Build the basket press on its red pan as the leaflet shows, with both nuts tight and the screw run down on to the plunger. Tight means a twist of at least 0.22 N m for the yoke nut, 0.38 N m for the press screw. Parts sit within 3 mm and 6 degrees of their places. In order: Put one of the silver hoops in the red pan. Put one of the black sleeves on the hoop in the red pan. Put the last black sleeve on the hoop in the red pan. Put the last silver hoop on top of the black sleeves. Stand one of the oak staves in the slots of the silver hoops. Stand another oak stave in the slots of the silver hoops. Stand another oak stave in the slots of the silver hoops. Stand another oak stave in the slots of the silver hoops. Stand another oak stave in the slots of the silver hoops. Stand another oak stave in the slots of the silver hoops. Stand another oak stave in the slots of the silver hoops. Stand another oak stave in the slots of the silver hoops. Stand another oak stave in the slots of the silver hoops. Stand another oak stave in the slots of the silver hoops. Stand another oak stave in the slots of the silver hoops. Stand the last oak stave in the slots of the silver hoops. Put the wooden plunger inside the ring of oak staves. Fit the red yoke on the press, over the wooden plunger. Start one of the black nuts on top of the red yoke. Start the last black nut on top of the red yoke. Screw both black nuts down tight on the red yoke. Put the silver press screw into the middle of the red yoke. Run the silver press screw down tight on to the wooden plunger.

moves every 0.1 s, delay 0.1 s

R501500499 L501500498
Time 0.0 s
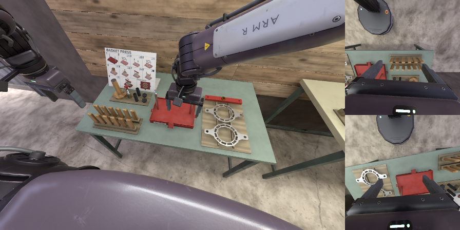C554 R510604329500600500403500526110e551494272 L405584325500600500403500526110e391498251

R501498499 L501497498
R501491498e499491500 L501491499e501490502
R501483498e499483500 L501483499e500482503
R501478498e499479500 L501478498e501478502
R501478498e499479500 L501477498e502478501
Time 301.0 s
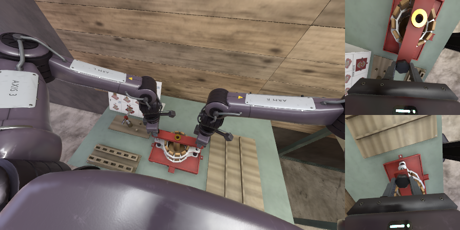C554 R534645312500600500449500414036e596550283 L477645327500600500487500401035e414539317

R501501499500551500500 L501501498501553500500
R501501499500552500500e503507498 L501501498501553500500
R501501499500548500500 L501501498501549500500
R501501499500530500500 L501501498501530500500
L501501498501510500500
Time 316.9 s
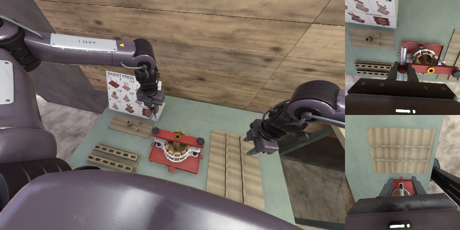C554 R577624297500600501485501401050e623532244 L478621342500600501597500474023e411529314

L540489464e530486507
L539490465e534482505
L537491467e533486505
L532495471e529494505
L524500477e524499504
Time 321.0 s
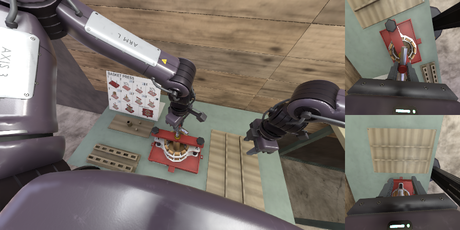C554 R577624298500600501485501401050e623532245 L505621320500600500432500426023e442512316

L498496501501502500500
R498500499500500500500
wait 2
L498497501501500500540
L498498501501500500540
L498498500501500500540
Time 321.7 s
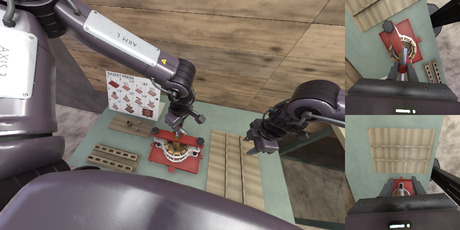C554 R577624298500600501485501401050e623532244 L505621319500600500430500429023e441511315

L498499499500500500540
L498503498500500500540
L499503498500500500540
L499502497500500500540
L498502498500500500540
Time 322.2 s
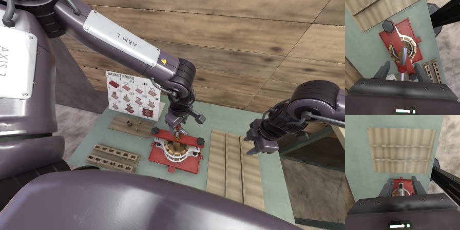C554 R577624298500600501485500401050e623532244 L505621319500600500430500429074e442511315

L496502504500500500528
L495500511
L496500519
L498500525
L504501528
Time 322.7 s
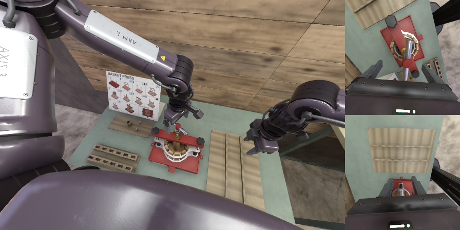C554 R577624298500600501485501401050e623532244 L504621326500600500430500429110e441511315

L511501530
L519501528501496500500
L526501523501492500500
L532501511500489499500
L532501497500487499500
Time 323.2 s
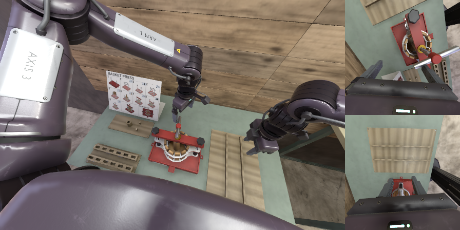C554 R577624298500600501485501401050e623532244 L514622340500600500436500424110e450515317

L524501481501486500500
L513501470501486500500
L495502464500486499500
L479502466500486499500
L465502476500486500500
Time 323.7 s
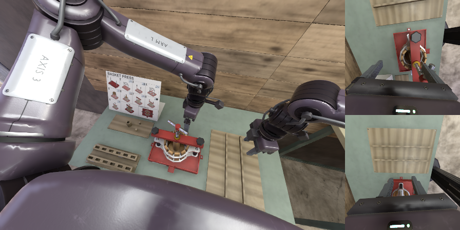C554 R577624298500600501485501401050e622532244 L519622328500600501457501410109e454518318

L457502488500487500500e464497500
L455502504499487500500e462498498
L458502518499487500500e466501497
L469502530499487501500
L483502537500487501500
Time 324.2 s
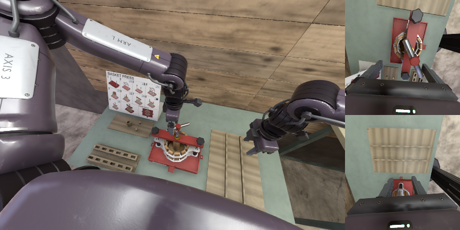C554 R577624298500600501485501401050e623532245 L499623329501600500482500402110e435517318

L501502536501487500500
L516502530501487500500
L527501516500487500500
L531501500500486500500
L527501483501486500500
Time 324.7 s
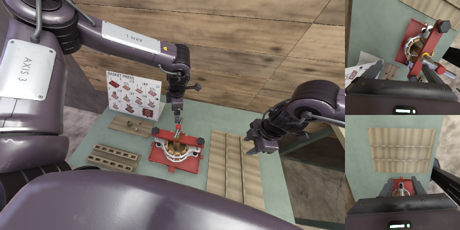C554 R577624298500600500485500401050e623532244 L505624343500600500507500400110e440521319

L518501470501487500500
L504501461500487499500
L489502459500486499500
L472502465500486500500e474499498
L460502475500487500500e465498495
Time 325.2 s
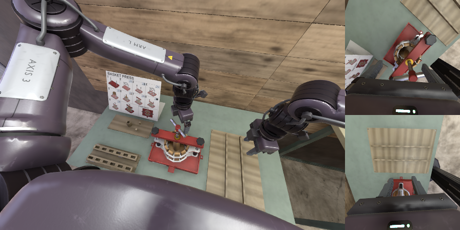C554 R577624297500600501485501401050e623532244 L507624327500600501533501406109e441523320

L455502490499487500500
L455503506499487500500
L464503520499487500500
L477502529500487500500
L495502533500487501500
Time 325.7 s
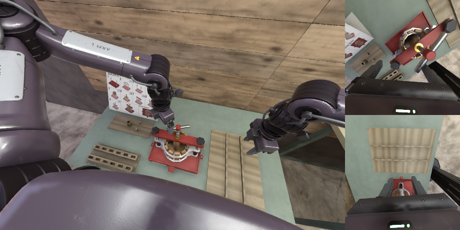C554 R577623298500600501485501401050e623532245 L487625329501600500556500417110e422524317

L511502530500487501500
L524501518501487500500
L530501506501487500500e529500508
L521501500501492500500
hold
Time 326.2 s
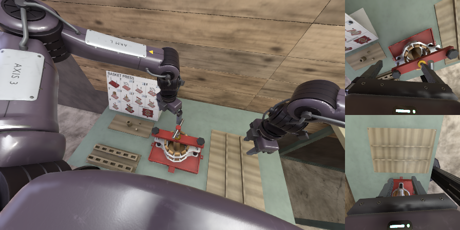C554 R577624298500600501485500401050e623532244 L496626339500600500574500432109e430526320

L500500498500499499500
hold
L501501497
L510501486500495500500
L518502472500489500500
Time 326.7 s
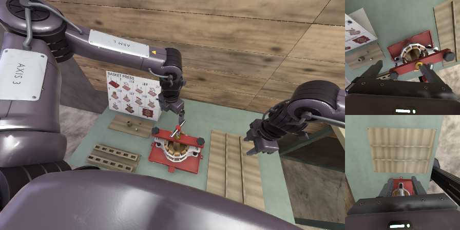C554 R577624298500600501485501401050e623532244 L498626338500600500576500434109e431526320

L513502459500487500500
L501502454500487500500
L484502457500487500500
L469502465499487500500e474501494
R498500499 L460502479499487500500
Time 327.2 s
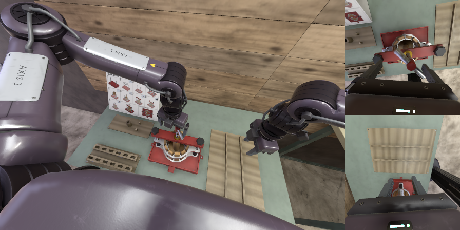C554 R577624298500600501485501401050e622532244 L497626318500600501589500455110e430528321

L458502494499487500500
L464502511500487500500
L474503523500487500500
L491502529500487500500
L506502529500487501500
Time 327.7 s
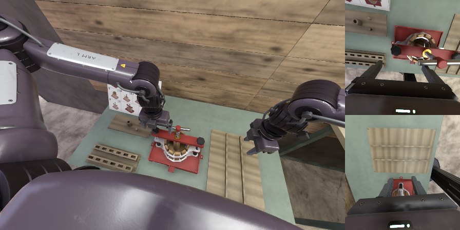C554 R577623298500600501485501401050e623532245 L481627322501600500598499479110e413530316

L522501522500486501500e526496511
L534501511500486500500
L538502493501486500500
L536502478501486499500
L525501464501487499500
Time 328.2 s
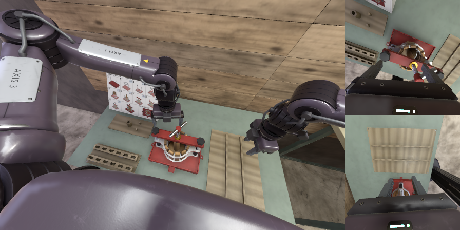C554 R577624298500600500485500401050e623532244 L495627326500600500600500505109e425531320

L512501455500487500500e518494502
L496502454500487500500e506490499
L482502459500487499500e489496497
L470502471499487499500e476501494
L463503486499488500500
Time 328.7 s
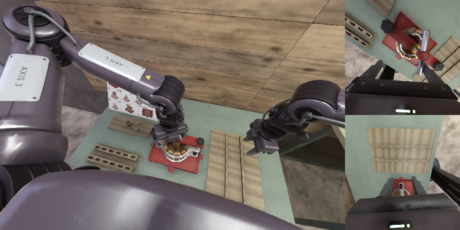C554 R577624298500600501485501401050e622532244 L495628306501600501595499531110e430529321

L464503504499487500500
L472502518500487500500
L488502527500487500500
L504502531500486500500
L520502527500486501500
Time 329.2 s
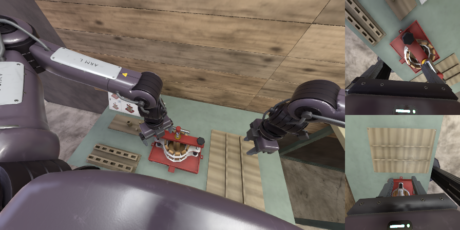C554 R577624298500600501485501401050e623532245 L483629313501600500585499553109e415532317

L533501518500487501500e535498513
L541501503500488500500e542497512
L541501490501490499500
L532501479501494499500
L521501472
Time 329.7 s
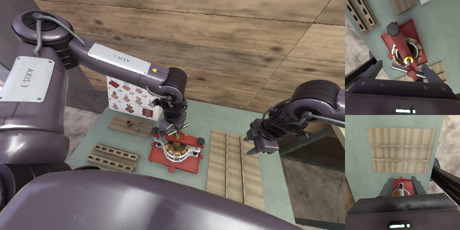C554 R577624298500600500485500401050e623532244 L501629316500600500571500571109e431532322

L509501472
L501502476
L496502482
L495501488
L497501498
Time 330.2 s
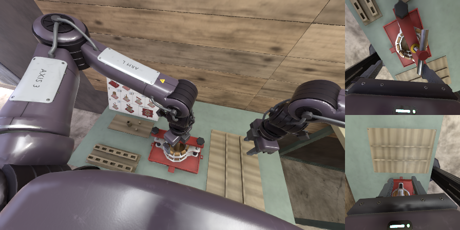C554 R577624298500600501485501401050e623532244 L504629304500600501570499571110e439533323

L499501507
L500501518
L500501525
L500500526
L501500522e500495499
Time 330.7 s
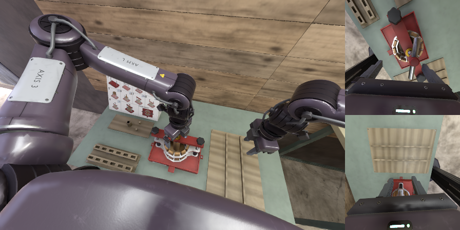C554 R577624298500600501485501401050e623532244 L504630312500600500570500571110e437533323

L500500515
L500501509
L500501504
hold
hold
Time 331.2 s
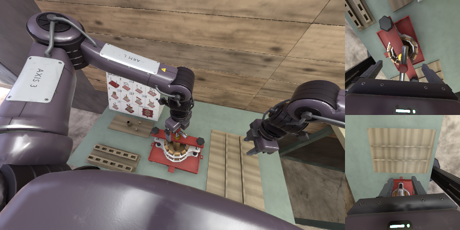C554 R577624298500600501485501401050e623532244 L505630319500600500570500571110e437533323

L499500499500502500460
L499500499500505500460
L499501499500507500460
L499501499500509500500
L499501499500513500500
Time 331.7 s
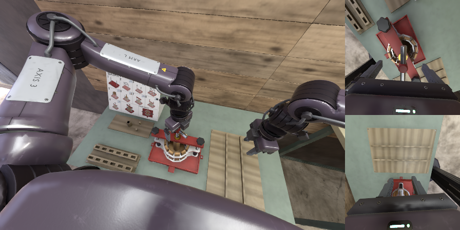C554 R577624298500600501485501401050e623532244 L505630319500600500576500565107e437532323

L499501499500516500460
L498501499500520500460
L498501499500523500460
L499501499500526500460
L499501499500529500460e503491498
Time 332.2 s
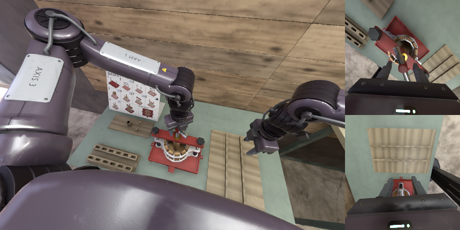C554 R577624298500600501485501401050e623532244 L505630319500600500594500533051e438531323

L499501499500530499460
L497501498500529500469
L499501498500527500500
L499501498500525500500
L499500498500522500500
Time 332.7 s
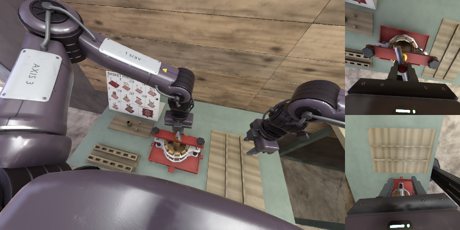C554 R577624298500600501485500401050e623532244 L505630319500600500598500480022e439527322

L499500498500519500500
L499500498500516500500e504493498
L499500498500513500500
L499500498500509500500
L499500498500506500500
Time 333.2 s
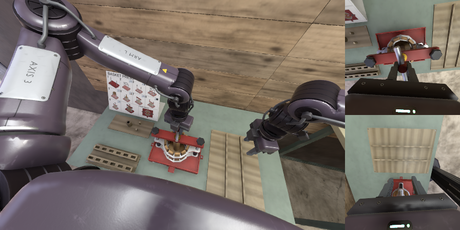C554 R577624297500600501485501401050e623532244 L505630319500600500589500454022e439525321

L499500498500505500500
L499500498500505500500
L499500498500505500500
L499500498500505500500
L499500498500505500500
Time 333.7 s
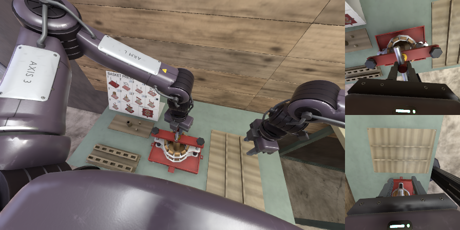C554 R577624297500600501485500401050e623532244 L505630319501600500586500449022e439525321

L499500498500505500500
L499500498500505500500
L499500498500505501500
L499500498500505501500
L499500498500505500500
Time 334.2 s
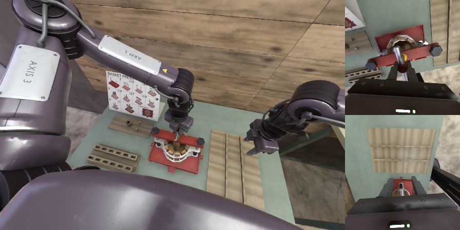C554 R577624297500600501485500401050e623532244 L505630319500600500583500444022e440524321

L499500498500507500500
L499500498500509500500
L499501499500500500500
hold
hold
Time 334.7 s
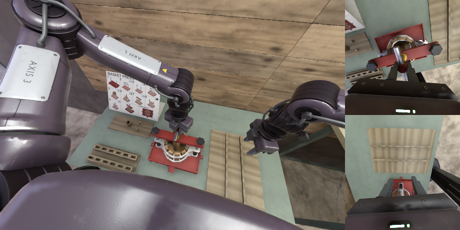C554 R577624298500600501485501401050e623532244 L505630319500600500582500443023e440524321

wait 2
L499501499500501500540
L499501499500501500540
L499501499500501500540
L499501499500501500540
L499500499500501500535
hold
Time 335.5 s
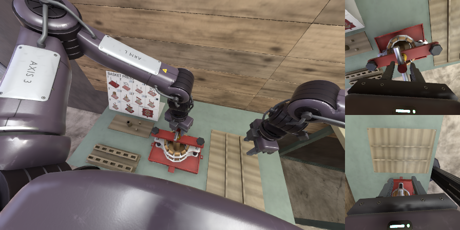C554 R577624298500600501485501401050e623532244 L505630319500600500582499442049e440525321

hold
hold
hold
L499497499
L498491499
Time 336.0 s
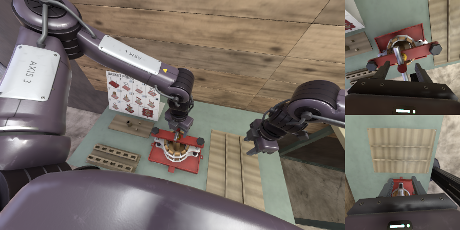C554 R577624298500600501485501401050e623532244 L505630319500600500581500442070e440525321

L495482500501497500500
L491475501501492500500
L479477504500481500500
L465484508499468500500
L456491511500460500500e456501489
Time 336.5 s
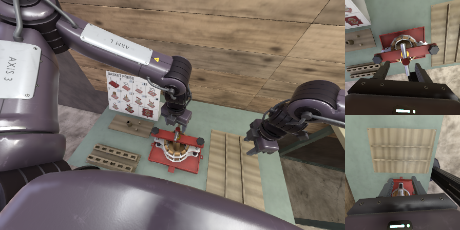C554 R577624298500600501485501401050e622532244 L500620320500600501589500455070e432520319

L452497512500457500500e456504486
L452499512500456500500e457508484
L453499512500456500500e459511483
L454498512500456500500e461510480
L453499511500456501500
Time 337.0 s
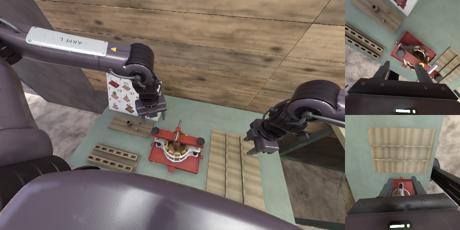C554 R577624298500600501485501401050e623532244 L476617327501600500594499534070e407524310

L455500511500457501500
L457500511500459500500
L463502509500465500500
L471505507500473501500
L482507504500483501500
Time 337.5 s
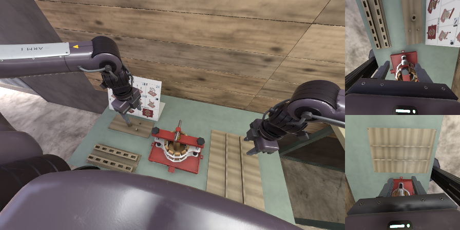C554 R577624298500600501485501401050e623532244 L452617334501600500543499590070e390532298

L492508501500492501500
L498506500500497500500
hold
hold
hold
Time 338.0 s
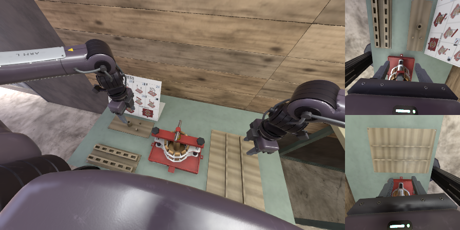C554 R577624298500600501485500401050e623532244 L447620335500600500527500596070e387535296

hold
hold
L501501498
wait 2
L506502497500502500478
L513504495500504500500e511492510
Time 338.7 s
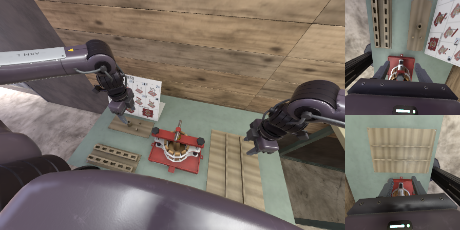C554 R577624298500600501485501401050e623532244 L448620335500600500527500596070e387535296

L523507493500507500500
L533510490501511500500
L540513488501513500500
L542514487500513500500
L537517488500512500500e535496525
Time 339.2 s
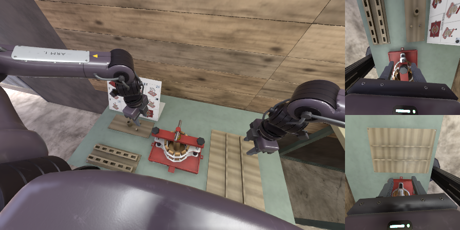C554 R577624298500600501485501401050e623532244 L464625331500600500544500590048e397531305

L530519491500510500500
L521522493500507499500
L513525495500505499500
L505527497
L501526499
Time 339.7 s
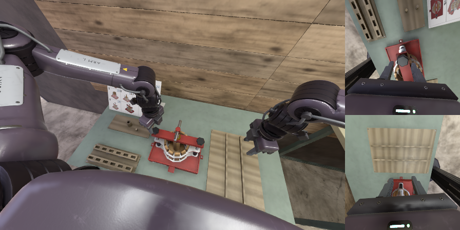C554 R577624298500600501485501401050e623532244 L477637327500600500557500582048e411533316

L499519499
L499512499
L499506499
hold
hold
